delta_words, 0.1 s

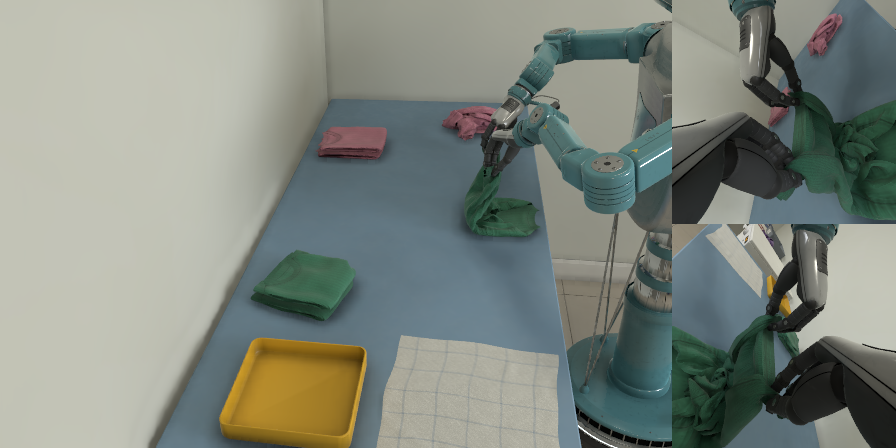R 382 781 1664, -33 94 6, -64 -18 -75, 0, tips 16 37 125, 22 54 124, 3 51 127. L 360 781 1537, -34 94 5, 35 18 -92, 1, tips 17 -39 125, 22 -55 124, 8 -54 127. Base. Camera 966, -2 52 86, 100 4 0

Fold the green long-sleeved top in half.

R left 3 down 1 away 1 close 1t504536481i497481490m503484491 L left 3 down 1 away 1 close 1t502464481i497517492m497516491 B502500500
